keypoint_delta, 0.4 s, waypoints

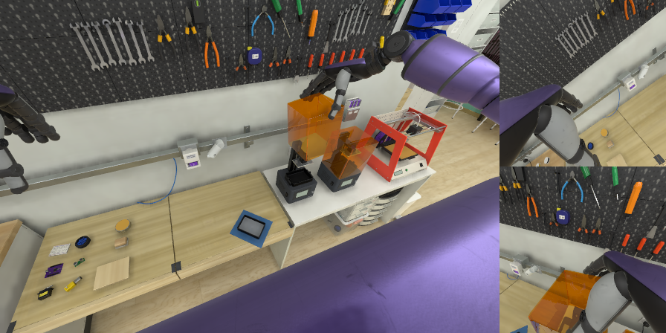R 315 415 856, -44 88 -17, -38 -1 93, 168, tips 28 -26 213, 36 185 217, 7 183 219, -23 182 213, -49 185 177. L -542 322 374, 0 100 0, 36 0 -93, 168, tips 26 19 216, 37 -182 218, 7 -183 219, -22 -184 213, -49 -181 180. Camera 1788, 0 69 72, 100 -1 0

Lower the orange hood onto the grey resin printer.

R508503498484499503487487503t493521504i500488504m502492501r501493502l502499501 L500500499500500501500499501
